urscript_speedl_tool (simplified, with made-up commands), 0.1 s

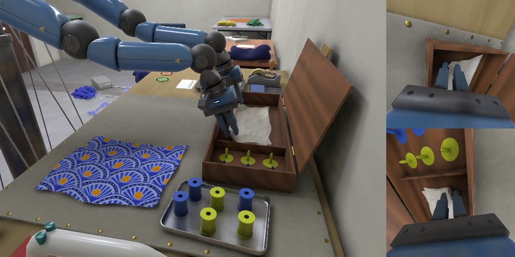R 108 373 664, 39 92 -8, -90 39 20, 16. L 160 374 887, 40 91 -8, 89 -41 -20, 16. Base. Camera 411, 0 48 88, 100 1 0

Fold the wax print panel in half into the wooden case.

right: speedl(in_tool([0.003, -0.021, -0.100, -0.19, 0.04, -0.02]), a=5)
right: rq_move(212)
left: speedl(in_tool([-0.005, 0.022, -0.100, 0.19, -0.04, -0.02]), a=5)
left: rq_move(212)
set_base([0.000, 0.000, 0.00])
